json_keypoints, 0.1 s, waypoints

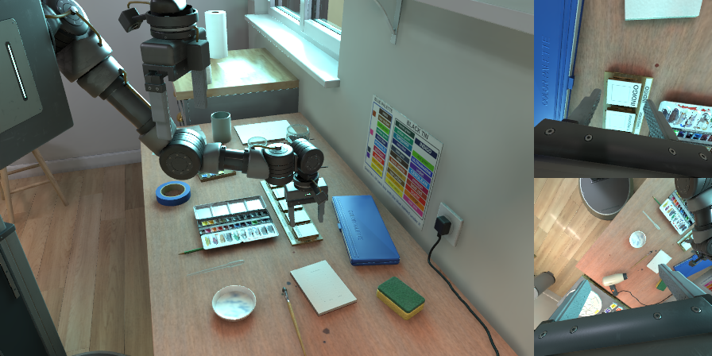R 452 69 527, 0 0 -100, 0 100 0, 110. L 579 458 64, 5 5 -100, -89 -45 -7, 70. Base. Camera 755 -464 786, -26 81 -53, 95 30 0
{"right": {"points": [451.8, 69.3, 646.7, 451.7, 4.2, 526.7, 451.7, 134.2, 526.7]}, "left": {"points": [572.7, 451.6, 183.8, 538.8, 437.8, 61.0, 618.7, 478.0, 67.2]}, "base": [0.0, 0.0, 0.000]}

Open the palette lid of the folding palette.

{"right": {"points": [451.7, 69.4, 645.8, 451.6, 4.4, 525.8, 451.7, 134.4, 525.8]}, "left": {"points": [569.6, 439.0, 192.2, 538.5, 433.5, 68.1, 621.5, 466.0, 78.2]}, "base": [0.7, 0.0, 0.000]}
